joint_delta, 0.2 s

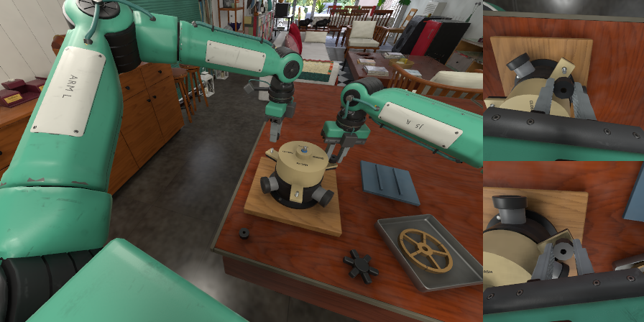R joints 96 14 -91 74 -85 91 -144, 669 -10 162, 0 1 -100, 40 -92 -1, 29. L joints 123 30 -123 90 119 -76 140, 633 177 214, 0 -1 -100, 100 3 0, 28. Torso joints 568. Base. Camera 131 39 558, 66 34 -67, 46 -89 0

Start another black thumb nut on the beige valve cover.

R500501500501502501500471 L484500482511487532504472 T499 B500500500
